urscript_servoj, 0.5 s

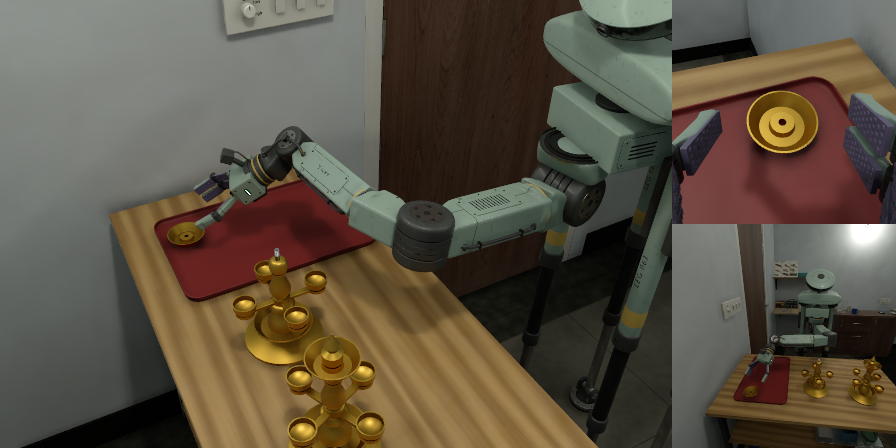R joints -21 98 89 96 135 66 -78, 892 -301 87, 80 -22 -55, -22 -97 7, 93. Torso joints 534. Base. Camera 977 888 915, -24 -76 -60, -95 32 -2
servoj([-0.3598, 1.7029, 1.5604, 1.6826, 2.3606, 1.1476, -1.3550])
rq_move(58)
set_torso([0.534])
set_base([0.000, 0.000, 0.0000])

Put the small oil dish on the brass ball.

servoj([-0.3006, 1.6318, 1.6116, 1.5463, 2.4219, 1.0621, -1.3310])
